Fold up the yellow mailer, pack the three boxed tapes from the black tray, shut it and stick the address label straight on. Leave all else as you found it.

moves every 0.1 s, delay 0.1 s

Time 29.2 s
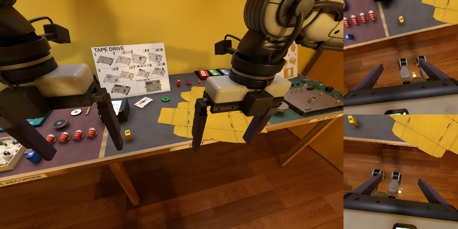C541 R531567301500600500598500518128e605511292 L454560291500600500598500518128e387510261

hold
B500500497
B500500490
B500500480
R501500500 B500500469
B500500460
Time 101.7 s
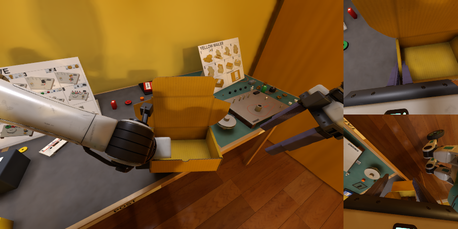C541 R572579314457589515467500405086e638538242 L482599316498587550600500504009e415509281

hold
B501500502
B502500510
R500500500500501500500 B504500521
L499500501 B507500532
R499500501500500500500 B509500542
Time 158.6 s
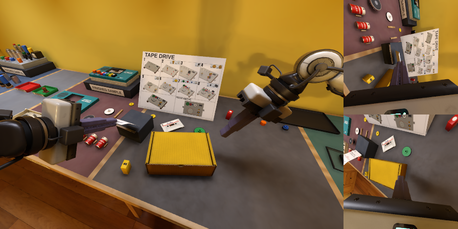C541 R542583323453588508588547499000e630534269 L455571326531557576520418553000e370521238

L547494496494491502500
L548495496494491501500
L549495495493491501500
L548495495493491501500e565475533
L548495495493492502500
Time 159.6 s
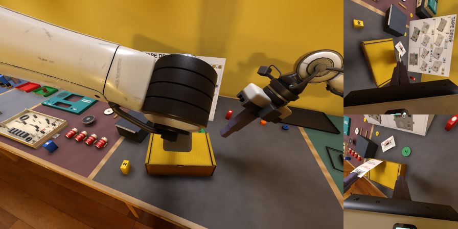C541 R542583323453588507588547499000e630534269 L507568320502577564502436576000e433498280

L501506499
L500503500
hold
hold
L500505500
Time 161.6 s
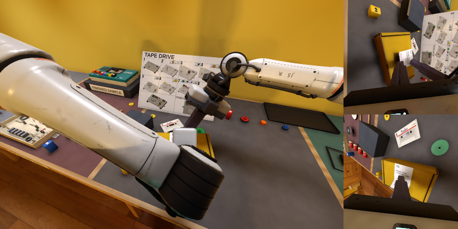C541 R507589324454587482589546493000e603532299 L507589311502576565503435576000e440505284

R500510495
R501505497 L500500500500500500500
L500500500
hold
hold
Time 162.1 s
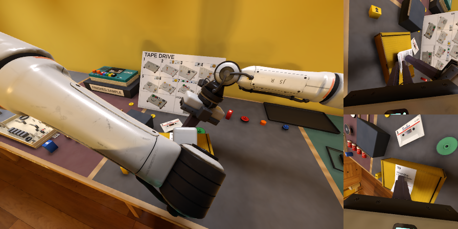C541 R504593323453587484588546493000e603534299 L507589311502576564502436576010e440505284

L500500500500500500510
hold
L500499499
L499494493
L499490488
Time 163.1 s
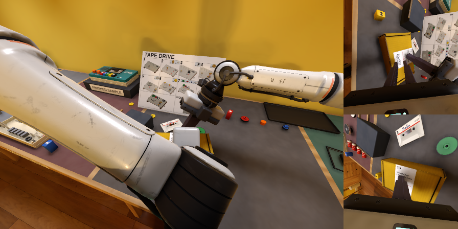C541 R505593323453587483588546493000e602534300 L507585307502579562502438579014e438503283

R501499517 L500518512
R501508511 L501518504
R500513504 L500515501
R500509500 L500508500
L500505500
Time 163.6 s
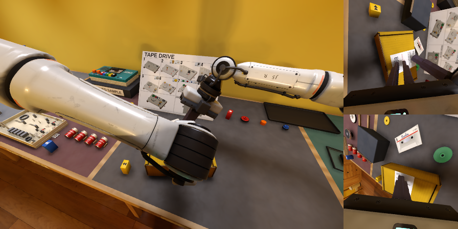C541 R505593330453587483588546493000e600535302 L507593314501583556503444582013e437509286

hold
hold
R510485496502500499510 L493485498498502499504
R522467493504501498521 L484467495496504498515
R535464489507502496500e529480477 L472465491495507497500
R546474486508502495530e535484469 L462474487493510496524
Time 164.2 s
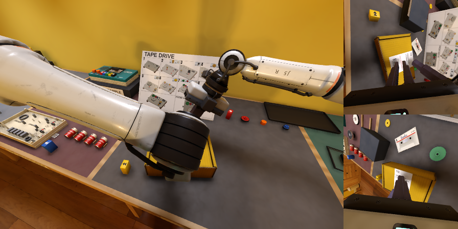C541 R512584328455588488589545494017e608529295 L502584312506585553506447584026e423504281

R551480485509502494500 L457479487492512496500
R552480485509501494514 L456480487491512496511
R552479485509501494500 L455480486491512496500
R548481486508502494500 L459482486492511496500
R529489490505501496500 L475489491495506498500
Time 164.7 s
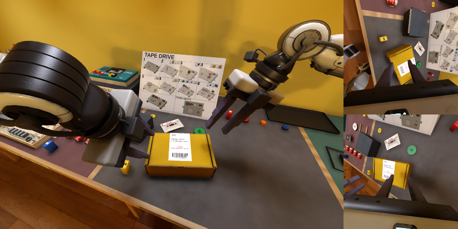C541 R537574320463593505593537498050e624528278 L481573305522590538520458588050e392508266

R510497497 L492497497
L499501500499500501500
hold
hold
hold
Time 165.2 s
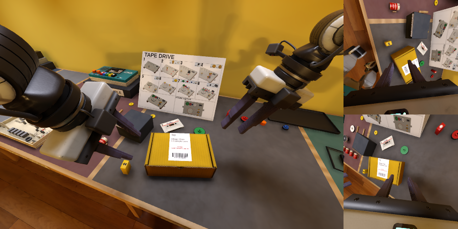C541 R545571318466594509594534499050e628528272 L474571302526591533524461589050e384511259

hold
hold
R500499499
hold
R500500500
hold
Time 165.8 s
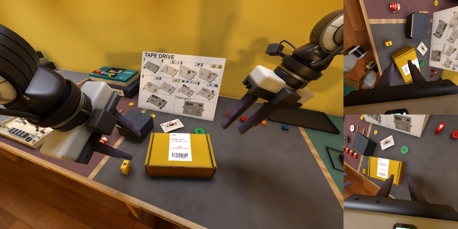C541 R545570318466594509594534498050e628528272 L474571302526591533524461589050e384511259

hold
hold
hold
hold
hold
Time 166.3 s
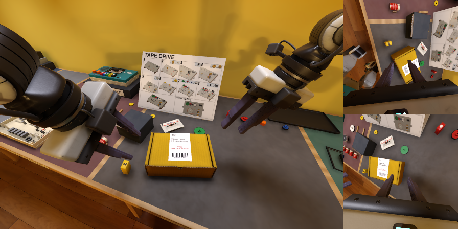C541 R545571318466594509594534498050e628528272 L474571302526591533524461589050e384511259

hold
hold
hold
hold
hold
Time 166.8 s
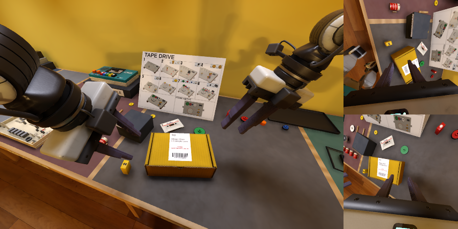C541 R545571318466594509594534498050e628528272 L474571302526591533524461589050e384511259

done
